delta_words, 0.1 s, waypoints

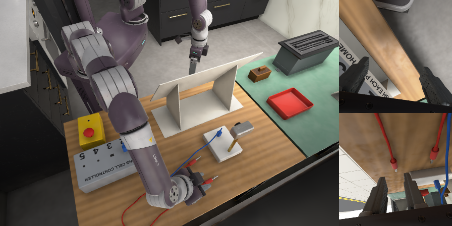R 121 652 195, 59 73 34, -48 -2 88, 32. L 130 596 725, 0 100 0, 32 0 95, 94. Base. Camera 720, 1 80 60, 100 -1 0

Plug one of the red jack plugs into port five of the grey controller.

R right 6 down 9 away 3 tipnear 1 L right 0 tipaway 0 B500500500
